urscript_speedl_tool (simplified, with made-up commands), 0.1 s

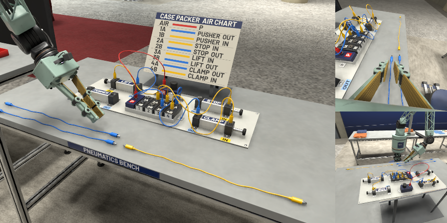R -244 492 839, 65 70 -28, -40 0 -92, 21. Camera 567, 1 49 87, 100 -3 0

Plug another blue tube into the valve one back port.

speedl(in_tool([0.000, 0.000, 0.000, 0.00, 0.00, 0.00]), a=5)
rq_move(224)
